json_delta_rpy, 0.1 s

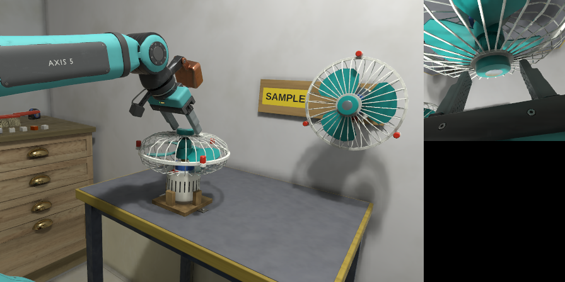R 355 -3 1068, 64 0 -76, 1 100 0, 70. Camera -216 -491 1185, 80 56 -20, 58 -81 6

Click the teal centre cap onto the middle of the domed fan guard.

{"arm": {"position": {"x": -0.7, "y": -0.2, "z": 1.4}}}
